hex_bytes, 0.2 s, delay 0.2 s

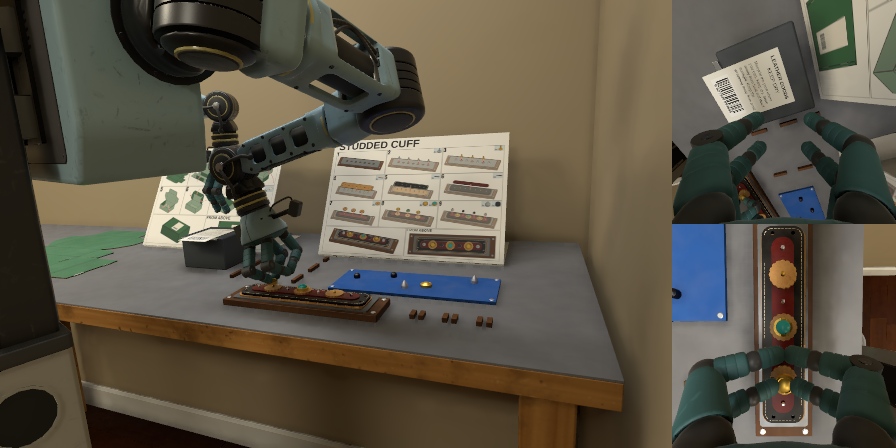R -108 254 755, 31 94 -14, -40 0 -92, 0, tips 19 -6 108, 19 7 108, -19 13 110, -19 -13 110. L -251 153 1034, 0 100 0, 69 0 73, 40, tips 19 28 131, 19 -28 131, -19 -28 131, -19 28 131. Base. Camera 293, -1 20 98, 100 6 0

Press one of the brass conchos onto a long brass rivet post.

7FE7F9810800800800FF9800800800800800800800800800800800800800800800800800800A3D800800800800800800800800800800800800800800800
